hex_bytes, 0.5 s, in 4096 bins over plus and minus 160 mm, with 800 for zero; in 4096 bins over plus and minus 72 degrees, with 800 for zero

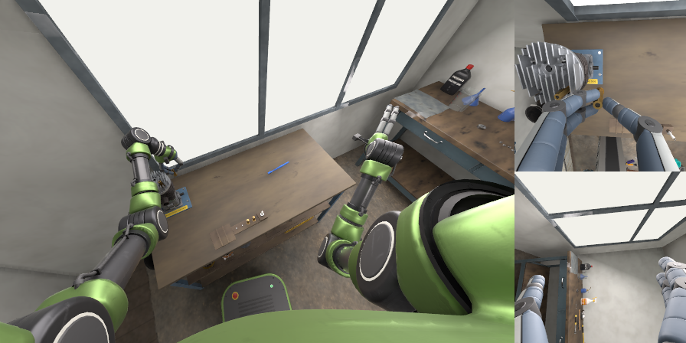R 488 493 561, 46 0 89, 0 -100 0, 126, tips 0 -87 139, 12 86 140, -12 85 140. L -407 722 510, -9 100 -1, 92 8 37, 3, tips 0 11 144, 12 -9 146, -12 -9 146. Base. Camera 1029, 0 82 57, 100 0 0

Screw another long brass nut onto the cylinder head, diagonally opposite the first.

8038027FD80080080000F8008008008008008008008008009575377727F07AF442FF1800800800800800800800800800800800800
